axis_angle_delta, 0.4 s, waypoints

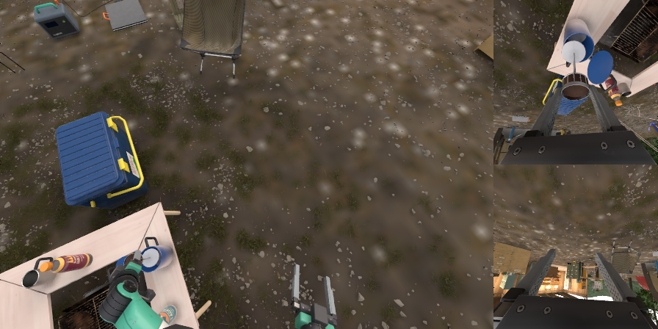R 217 -199 810, 75 0 -66, 0 100 0, 80. L 31 374 702, 8 50 -86, -99 17 0, 53. Base. Camera 252 19 1439, 34 13 -93, 35 -94 0

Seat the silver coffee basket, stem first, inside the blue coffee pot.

right position: 0.0 0.0 0.0
left position: -1.3 1.1 -1.4; rotation: -0.11 -0.04 0.99 4.5; gripper: 4.7
base: 0.0 0.0 0.0
